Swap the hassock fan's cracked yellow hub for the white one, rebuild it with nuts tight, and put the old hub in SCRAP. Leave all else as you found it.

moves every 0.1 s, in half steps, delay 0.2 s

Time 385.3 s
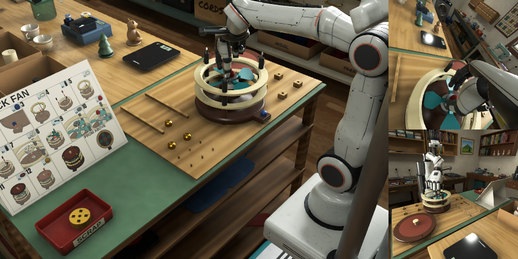C539 R520684561500600500489500599037t521537677i534595678m509596678r486557594l470555584e600610454

R550498492t499499500
R562502503m499494498
R556502508m499491497
R537502530m499494498
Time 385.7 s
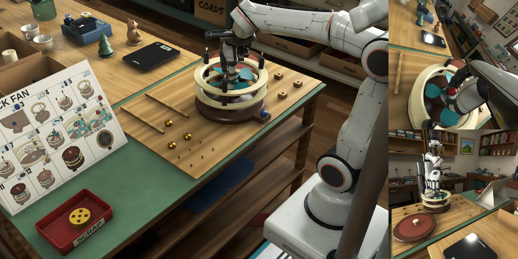C539 R528683558499600501488499599041t521537677i535600679m509599679r486557594l470555584e606611447

R509504546i498492499m500499500
R475500535m500501500
R454500509i500499500m500502501
R443498494i500501500
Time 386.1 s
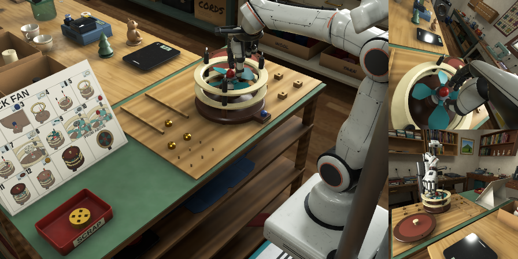C539 R531684564499600499488501599036t521537676i533595678m509594678r486557594l470555584e603610451

R445498488t505504500
R469500470t505507500
R497500451t502502500
R529496465t500500499
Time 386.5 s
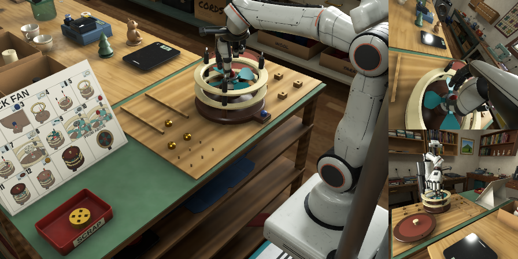C539 R521684561500600500489500599037t522537677i533596678m509596678r486557594l470555584e600610454

R550498492t499499500
R562502503m499494498
R557504504m499490497
R516504511m500493497
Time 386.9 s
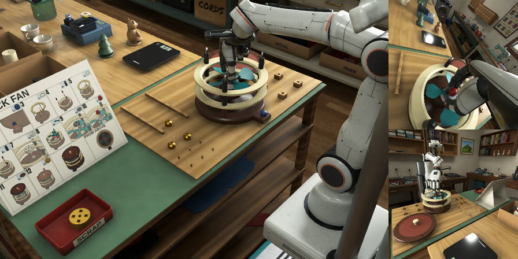C539 R528683558499600501488499599041t521537677i535600679m509599679r486557594l470555584e606611447

R472504517i498491499m500499500
R467502513i499492499m500502501
Ri500496499
Ri500501500
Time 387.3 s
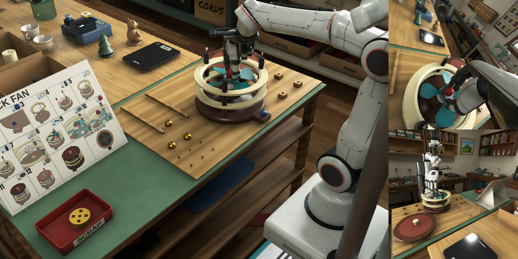C539 R527683560500600500489500599036t521537677i533595678m509594678r486557594l470555584e604610450

hold
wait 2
R502500499t500504500i500498500m500497500
Rt500509500i500492500m500491500
Rt500513500i500489500m500488500
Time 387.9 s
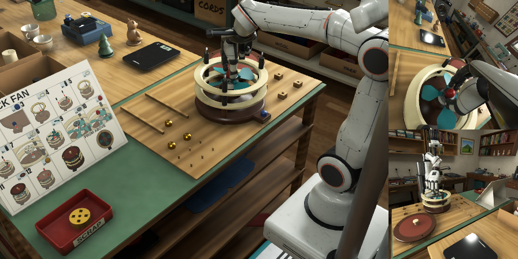C539 R527683560500600500489500599037t521537677i533595678m509596678r486557594l470555584e604610450

Rt500512500i500488500m500488500
Rt500503498i500499499m500498498r500500499
Rt502520492i498492496m500491494r500500497l501501498
Rt504537484i497484493m499483490r500500496l501501496
